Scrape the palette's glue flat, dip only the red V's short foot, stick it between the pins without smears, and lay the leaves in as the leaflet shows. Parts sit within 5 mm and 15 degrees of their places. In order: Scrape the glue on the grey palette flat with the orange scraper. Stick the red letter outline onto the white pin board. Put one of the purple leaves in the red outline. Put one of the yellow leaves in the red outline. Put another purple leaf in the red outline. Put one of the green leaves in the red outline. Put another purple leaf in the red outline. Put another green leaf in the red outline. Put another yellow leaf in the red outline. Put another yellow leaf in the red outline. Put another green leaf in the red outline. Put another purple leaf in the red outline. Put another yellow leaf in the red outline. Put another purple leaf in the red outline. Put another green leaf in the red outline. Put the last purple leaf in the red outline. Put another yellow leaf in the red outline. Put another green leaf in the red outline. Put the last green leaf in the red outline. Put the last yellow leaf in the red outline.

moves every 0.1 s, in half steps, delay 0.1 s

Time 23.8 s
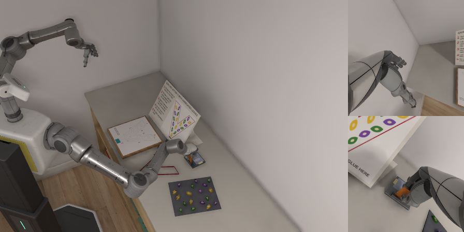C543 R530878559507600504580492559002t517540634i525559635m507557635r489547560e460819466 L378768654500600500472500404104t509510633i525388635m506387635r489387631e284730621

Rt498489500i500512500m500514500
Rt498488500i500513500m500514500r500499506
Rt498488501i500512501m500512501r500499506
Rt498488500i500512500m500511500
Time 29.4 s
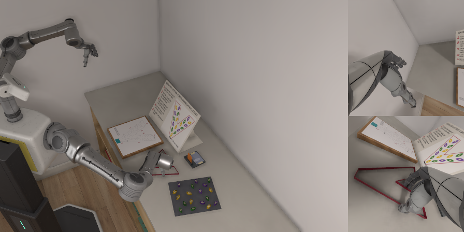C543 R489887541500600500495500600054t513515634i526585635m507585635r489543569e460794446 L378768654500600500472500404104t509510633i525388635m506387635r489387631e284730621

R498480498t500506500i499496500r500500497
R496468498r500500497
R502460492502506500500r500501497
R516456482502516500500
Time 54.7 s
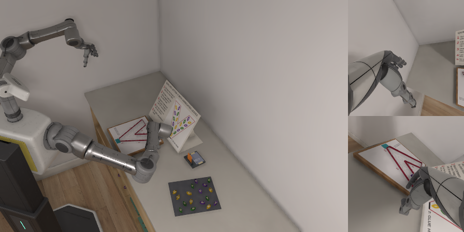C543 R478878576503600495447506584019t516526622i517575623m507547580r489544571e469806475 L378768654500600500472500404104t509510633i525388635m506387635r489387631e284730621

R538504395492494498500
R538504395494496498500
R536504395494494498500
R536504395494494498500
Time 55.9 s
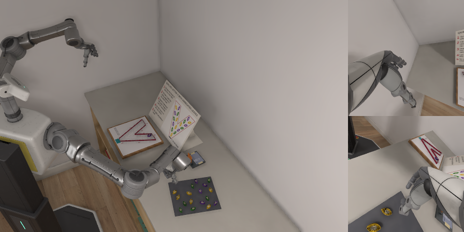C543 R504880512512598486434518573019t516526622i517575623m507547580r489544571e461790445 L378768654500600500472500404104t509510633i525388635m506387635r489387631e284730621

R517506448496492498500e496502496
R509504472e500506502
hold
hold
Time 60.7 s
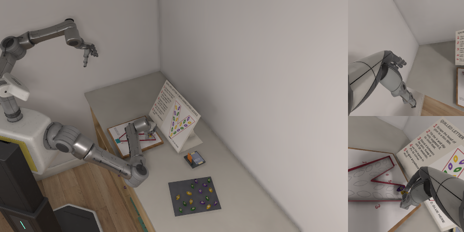C543 R465877602499600500539500592001t518539622i519564624m507547574r489545566e457833490 L378767654500600500472500404104t509510633i525388635m506387635r489387631e284730621

hold
R498504498500498498500
R498510496500494498500
R496516496
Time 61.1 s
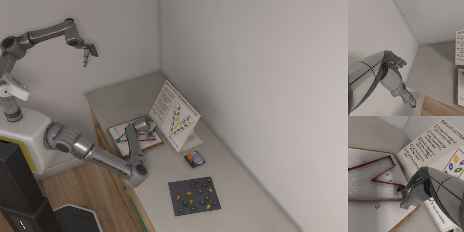C543 R465879602500600500537500593001t518539622i519564624m507547574r489545566e457833490 L378768654500600500472500404104t509510633i525388635m506387635r489387631e284730621

R496518498
R498516500
R498510498
R498502498
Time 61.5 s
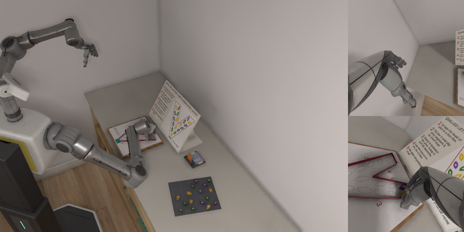C543 R465882602500600500537500593001t518539622i519564624m507547574r489545566e456834490 L378768654500600500472500404104t509510633i525388635m506387635r489387631e284730621

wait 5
R498496500
hold
hold
hold
Rt499501499i500498499
R498494498t500501500i500499500
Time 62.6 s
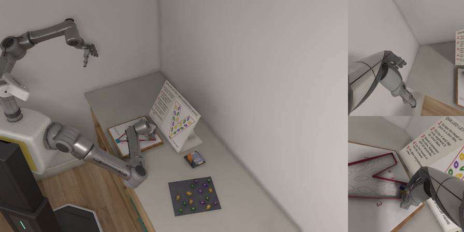C543 R465882602500600500537500593001t518538622i519564624m507547574r489545566e456834490 L378768654500600500472500404104t509510633i525388635m506387635r489387631e284730621

R498490498t500499500i500501500
R498486498
R498478500t500498500i500502500
R500472496t500497500i500502500m500500501r500500501
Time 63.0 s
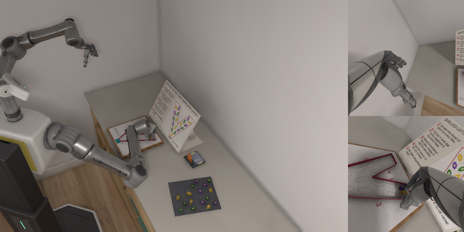C543 R465880602500600500537500593002t517537622i519565624m507547574r489545566e457833490 L378768654500600500472500404104t509510633i525388635m506387635r489387631e284730621

R510474480502504500500t499494500i499506500m500500502r500499503
R525484460504510500500t499492500i499508500m500500505r500499504
R545494441504518498500t499491500i499508500r500499504
R557502425502524498500m499500504
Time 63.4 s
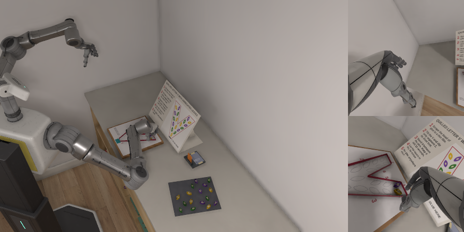C543 R471876595501600502543498590014t516530622i518573624m507547578r489544570e457831482 L378768654500600500472500404104t509510633i525388635m506387635r489387631e284730621

R562506417502524498500
R564508415502524498500
R566506417500526498500
R565506419498526500500
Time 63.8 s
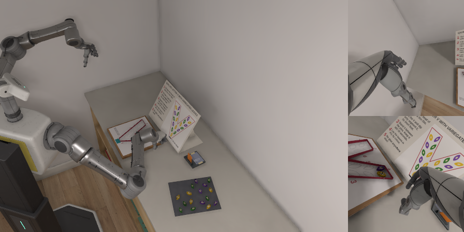C543 R485878578501600503559496581019t516526622i518575624m506547580r489543571e455829468 L378768654500600500472500404104t509510633i525388635m506387635r489387631e284730621

R565506419498524500500
R567506419498524500500
R567504419498524502500
R567502419496522502500
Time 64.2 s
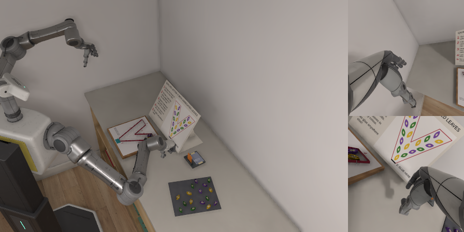C543 R500880562500600502572498569019t516526622i518575624m506547580r489543571e453826459 L378768654500600500472500404104t509510633i525388635m506387635r489387631e284730621

R569502419494522504500
R569502421494522504500
R571500421494522506500
R571498421494522508500
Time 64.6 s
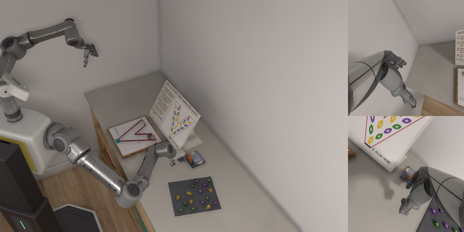C543 R515881546496600499582504558019t516526622i518575624m506547580r489543571e453821454 L378768654500600500472500404104t509510633i525388635m506387635r489387631e284730621

R571496421492522510500
R571494423492520510500
R571494425492518512500
R567496431492516512500
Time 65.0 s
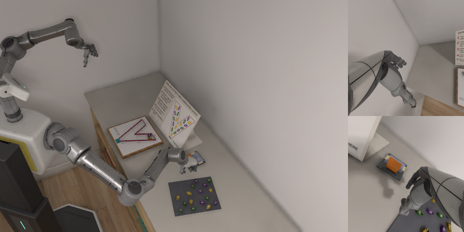C543 R530881530487599495588514545019t516526622i518575624m506547580r489543571e457814453 L378768654500600500472500404104t509510633i525388635m506387635r489387631e284730621

R553498447494512510500
R537500465494508508500
R516500480
R504498494498502500500
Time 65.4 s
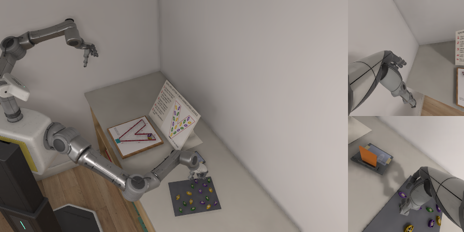C543 R539881522480598492590521538019t516526622i518575624m506547580r489543571e460811457 L378768654500600500472500404104t509510633i525388635m506387635r489387631e284730621

hold
hold
hold
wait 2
R498498498
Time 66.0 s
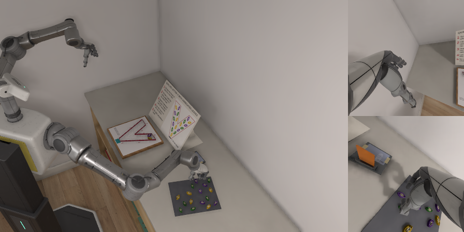C543 R539881521481598492590521538019t516526622i518575624m506547580r489543571e460811457 L378768654500600500472500404104t509510633i525388635m506387635r489387631e284730621

hold
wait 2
R496514500t500504500i500496500
R498530500t501505500i500495500
R498532500t501505500i501495500e500516516
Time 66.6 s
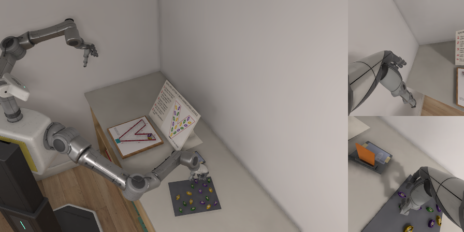C543 R539885521480598492590521538015t516529622i518572624m506547580r489543571e460813458 L378768654500600500472500404104t509510633i525388635m506387635r489387631e284730621

R498522502t501505500i501495500e500510512
R498510500t501505500i501494500
Rt501505500i500495500
R496498498t501505500i500495500
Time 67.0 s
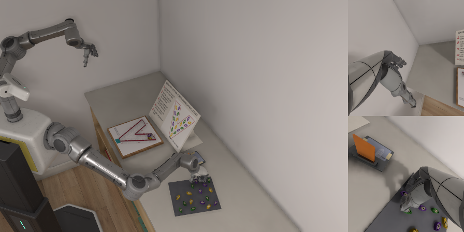C543 R539888522481598492590521538006t517535622i519567624m506547580r489543571e460814459 L378768654500600500472500404104t509510633i525388635m506387635r489387631e284730621

Rt501505500i500494500
Rt501505500
Rt500501500i500498499
Rt500503499i500497498m500500498r500500499
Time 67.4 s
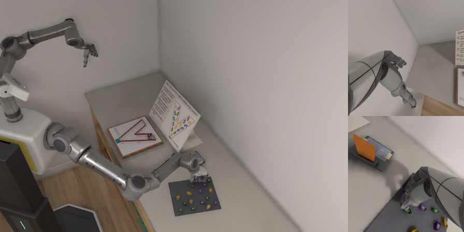C543 R539888522481598492590521538001t517538623i518564625m506547580r489543571e460814459 L378768654500600500472500404104t509510633i525388635m506387635r489387631e284730621

R498496498m500500497r500500497
R498492498t501505498i501495498m500500496
R498488498r500500497
R498478498m500500497r500501498
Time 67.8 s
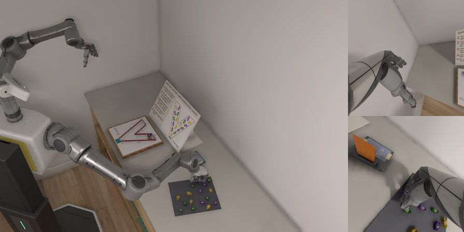C543 R539887522481598492590521538001t518538622i519563624m506547576r489543568e460814459 L378768654500600500472500404104t509510633i525388635m506387635r489387631e284730621

R496466502
R486456510502494498500
R474454522502484498500
R459458537502474498500
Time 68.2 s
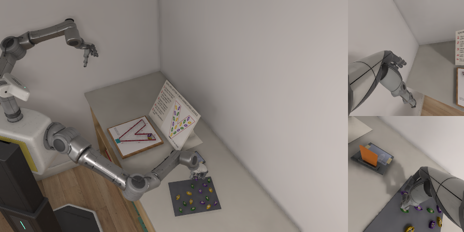C543 R537880524482598492588520543001t518538622i519563624m507547574r489544566e460810456 L378768654500600500472500404104t509510633i525388635m506387635r489387631e284730621

R447466555502466498500
R439474563502462498500
R437478567504462498500
R435484569504462500500
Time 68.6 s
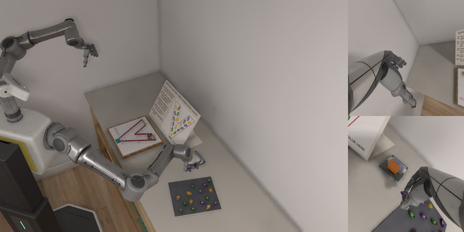C543 R525874536487599489575517564001t518538622i519563624m507547574r489544566e461808454 L378768654500600500472500404104t509510633i525388635m506387635r489387631e284730621

R435486571504460500500
R435488573504460500500
R433490575504462498500
R431492579506462498500
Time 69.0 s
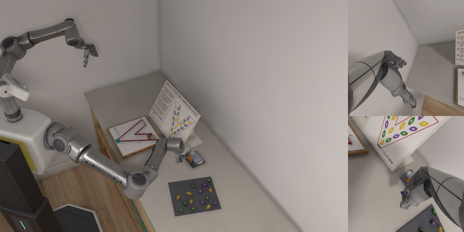C543 R512872551491599488554515583001t518538622i519563624m507547574r489544566e462807458 L378768654500600500472500404104t509510633i525388635m506387635r489387631e284730621

R431494581506462500500
R430494583506462500500
R430494585506460500500
R428496589506460500500
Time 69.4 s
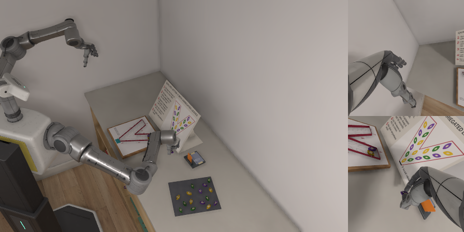C543 R498872568495599489529512595001t518538622i519563624m507547574r489544566e465809467 L378768654500600500472500404104t509510633i525388635m506387635r489387631e284730621

R428498591506462500500
R428498591506464500500
R428500591506464500500
R430500593506464500500
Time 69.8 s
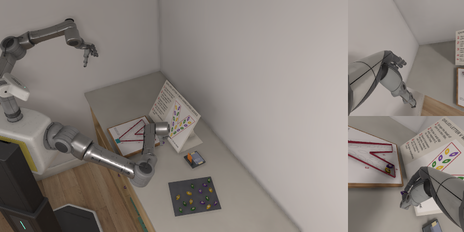C543 R483872587498600492503509600001t518538622i519563624m507547574r489544566e467814480 L378768654500600500472500404104t509510633i525388635m506387635r489387631e284730621

R432502593506466500500
R432502593506468500500
R432502593508470502500
R434504595508470502500
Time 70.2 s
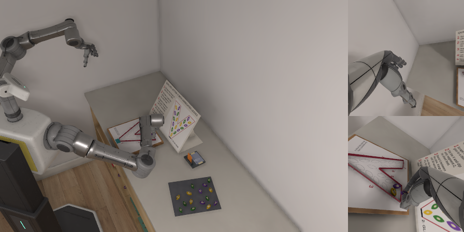C543 R469873607500600495479505598001t518538622i519563624m507547574r489544566e466819498 L378768654500600500472500404104t509510633i525388635m506387635r489387631e284730621

R436506593506472500500
R438508591506474500500
R442510585506476500500
R455510567504482500500
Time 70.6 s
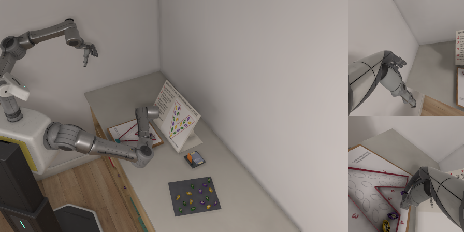C543 R456876626499600498460501592001t518538622i519563624m507547574r489544566e462824518 L378768654500600500472500404104t509510633i525388635m506387635r489387631e284730621

R469510547504490500500
R484506524504496500500
hold
hold
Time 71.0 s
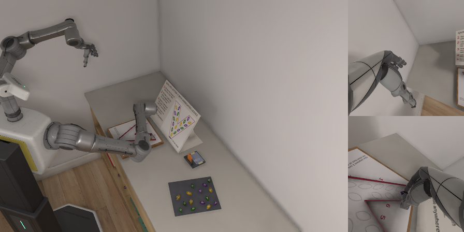C543 R452877633499600500456500590001t518538622i519563624m507547574r489544566e459825524 L378768654500600500472500404104t509510633i525388635m506387635r489387631e284730621

hold
hold
hold
R494504498500498498500
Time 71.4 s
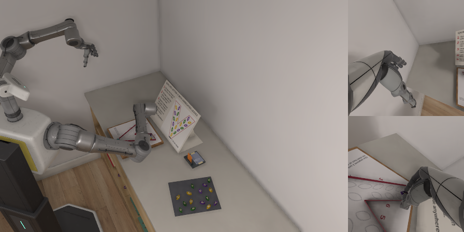C543 R452877633499600500456499590001t518538622i519563624m507547574r489544566e459825524 L378768654500600500472500404104t509510633i525388635m506387635r489387631e284730621

R492510496500496498500
R494514496
R496516498
R496514498
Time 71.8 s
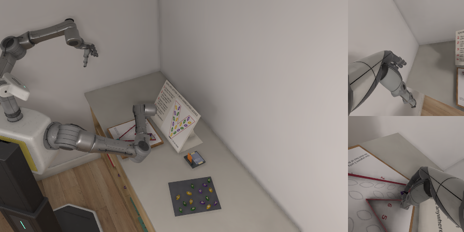C543 R451881633500600500454500589001t518538622i519563624m507547574r489544566e458826524 L378768654500600500472500404104t509510633i525388635m506387635r489387631e284730621

R498510498
hold
hold
hold
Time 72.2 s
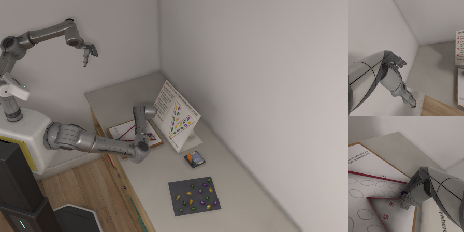C543 R452882633500600500454500589001t518538622i519563624m507547574r489544566e458827524 L378768654500600500472500404104t509510633i525388635m506387635r489387631e284730621

hold
hold
hold
R496496498
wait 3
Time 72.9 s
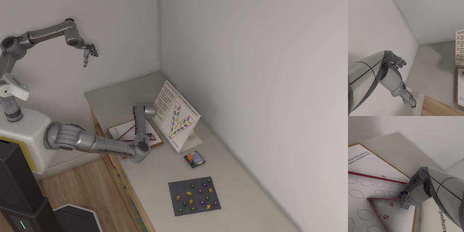C543 R451882633500600500454500589001t518538622i519563624m507547574r489544566e458827524 L378768654500600500472500404104t509510633i525388635m506387635r489387631e284730621

Rt500502499i500498499
R498494500t500499500i500499500
R498490500i500501500
R498486498t500499500
R498478498t500499500i500502500
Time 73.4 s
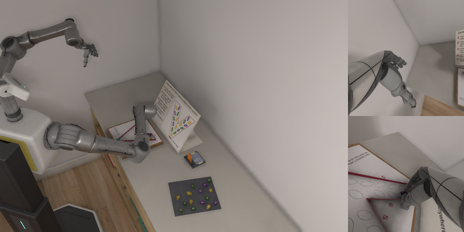C543 R451881633500600500454500589002t517537622i519564624m507547574r489544566e458826524 L378768654500600500472500404104t509510633i525388635m506387635r489387631e284730621

R500470494t500498500i500503500m500500501r500500501
R510472480498506500500t499494500i499506500m500500502r500499503
R523480458498516500500t499491500i499509500r500499504
R539490437496526498500t499491500i499509500m500500505
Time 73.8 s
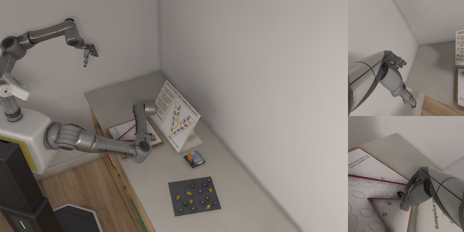C543 R454876629500600500459500591010t517532622i518570624m507547576r489543569e461824519 L378768654500600500472500404104t509510633i525388635m506387635r489387631e284730621

R551496419496534498500r500500502
R556500411496536498500
R558502409496536498500
R558502411496536498500
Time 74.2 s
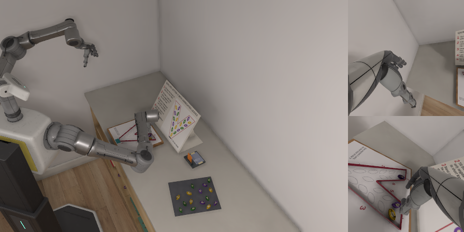C543 R466876612501600497483503598019t516526622i518576624m507547580r489543571e464823501 L378767654500600500472500404104t509510633i525388635m506387635r489387631e284730621

R558502411494538500500
R558504411494538500500
R558504409494536500500
R558504409494536500500e491494434
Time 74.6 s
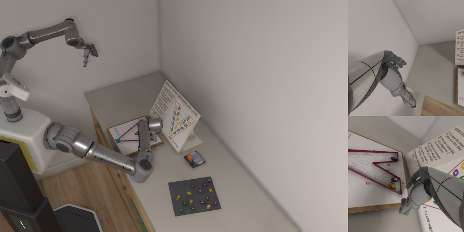C543 R479877593500600493510507599019t516526622i518576624m507547580r489543571e464820484 L378768654500600500472500404104t509510633i525388635m506387635r489387631e284730621

R556502411494536500500
R558502411494536500500
R558502409494536500500
R558502409494538500500
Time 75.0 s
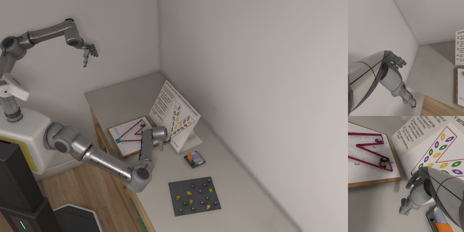C543 R492878574497599490536510593019t516526622i518576624m507547580r489543571e462818470 L378768654500600500472500404104t509510633i525388635m506387635r489387631e284730621

R558502409496538500500
R558502409496536502500
R558502409496536502500
R558500409494538502500
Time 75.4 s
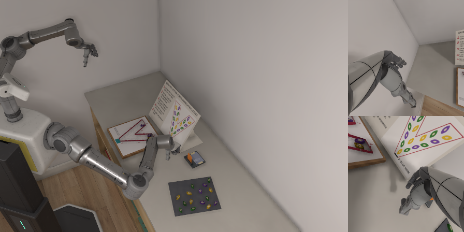C543 R505878556492599489559513580019t516526622i518576624m507547580r489543571e459815459 L378768654500600500472500404104t509510633i525388635m506387635r489387631e284730621

R558502409494538502500
R558500409496536502500
R558502409496536502500
R556500409496538504500
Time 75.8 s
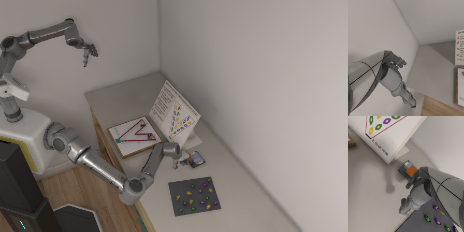C543 R517879537487599489578517561019t516526622i518576624m507547580r489543571e456814452 L378768654500600500472500404104t509510633i525388635m506387635r489387631e284730621

R556500409498538504500
R556502411498536502500
R552504415498534502500
R539506433498526502500
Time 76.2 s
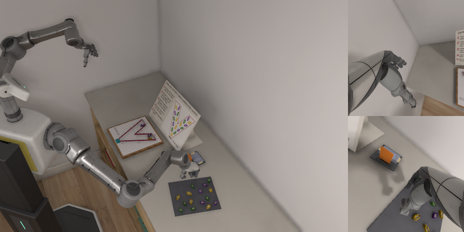C543 R529880519482598493590520538019t516526622i518576624m507547580r489543571e455813448 L378768654500600500472500404104t509510633i525388635m506387635r489387631e284730621

R525508452498518502500
R512504476498510500500
R502500492
hold
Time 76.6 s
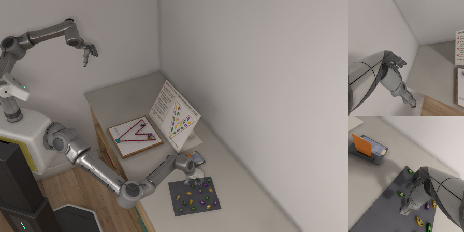C543 R533881513480598494593521530019t516526622i518576624m507547580r489543571e454813448 L378768654500600500472500404104t509510633i525388635m506387635r489387631e284730621

hold
R498514502500496500500t501502500i500498500
R500530502500494500500t501505500i500494500
R500532502500494498500t501505500
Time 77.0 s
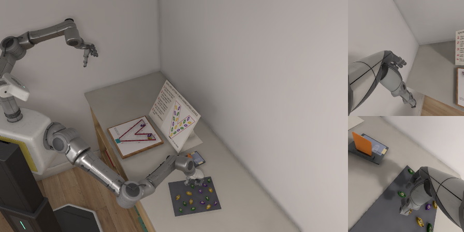C543 R533885513480598493592521532016t516528622i518574624m507547580r489543571e454815449 L378768654500600500472500404104t509510633i525388635m506387635r489387631e284730621

R500524500t501505500i500494500
R498512500t501505500i501494500
Rt501505500i501494500
Rt501505500i501494500
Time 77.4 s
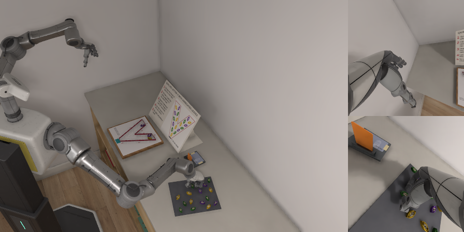C543 R534888513481598493592520533006t517534622i519566624m507547580r489543571e454817450 L378768654500600500472500404104t509510633i525388635m506387635r489387631e284730621

Rt501505500i501494500
Rt501505500i501494500
Rt500501499i500498498
Rt500503498i500497497m500500498r500500498
